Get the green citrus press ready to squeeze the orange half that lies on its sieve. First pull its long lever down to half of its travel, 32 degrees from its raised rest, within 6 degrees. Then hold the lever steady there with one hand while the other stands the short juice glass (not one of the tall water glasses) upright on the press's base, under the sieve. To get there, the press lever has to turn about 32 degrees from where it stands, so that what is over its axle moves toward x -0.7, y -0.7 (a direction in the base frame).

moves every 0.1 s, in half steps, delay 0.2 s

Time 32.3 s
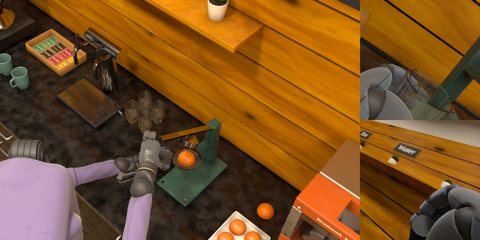C550 R481806486508558581516419557020t517522606i526558607m507558607e463808365 L497909538593526473472500404041t517485605i526429606m507429606e384885497

L539496468
L540498466
L538498465
L540496466
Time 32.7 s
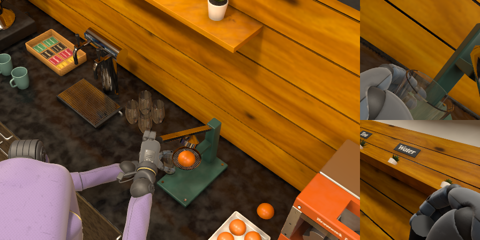C550 R481806486508558581515419557020t517522606i526558607m507558607e463808365 L504909533593526473472500404041t517485605i526429606m507429606e390886493

L540496466t503474494
L539498468
L532504472
L523510478
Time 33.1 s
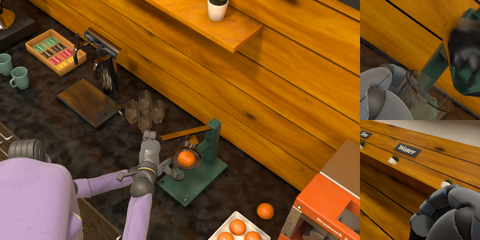C550 R481806486508558581515419557020t517522606i526557607m507558607e463808365 L513909526593526473472500404041t517485605i526429606m507429606e399886486

L511514488
L501514496
hold
L497500497
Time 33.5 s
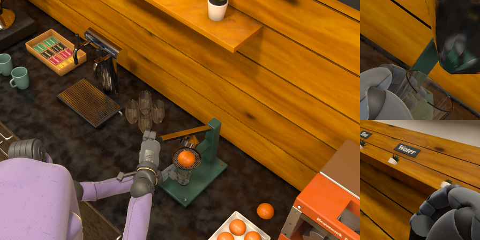C550 R481806486508558581515419557020t517522606i526557607m507557607e463809365 L518913522593526473472500404041t517485605i526429606m507429606e405885483

hold
hold
L497500497500498500500t501481496i500513497m500507499
Lt500495500i500504500m500502500
L494500497500500500500t500501500i500499500m500499500
